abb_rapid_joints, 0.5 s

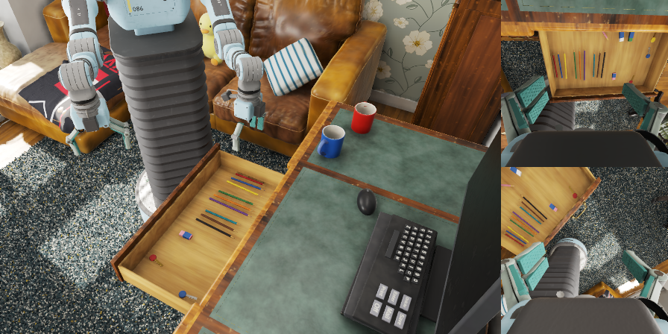R joints 69 0 45 0 -114 0, 553 -212 401, 0 0 -100, 0 -100 0, 120. L joints 60 0 49 4 -105 47, 557 195 339, 6 -7 -100, 71 -70 9, 120. Torso joints 421. Camera 1423 -44 1139, -67 19 -72, 28 96 0
T_ROB_R: MoveAbsJ [68.5,0.0,45.3,0.0,-113.9,0.0], vmax, fine, tool0;
T_ROB_R: g_MoveTo 120.0;
T_ROB_L: MoveAbsJ [59.7,-0.2,49.2,4.0,-105.1,46.7], vmax, fine, tool0;
T_ROB_L: g_MoveTo 120.0;
Set_torso [420.7];

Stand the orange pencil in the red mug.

T_ROB_R: MoveAbsJ [69.3,0.0,45.1,0.0,-114.4,0.0], vmax, fine, tool0;
T_ROB_L: MoveAbsJ [60.1,-0.2,49.8,4.0,-106.0,46.8], vmax, fine, tool0;
Set_torso [365.4];
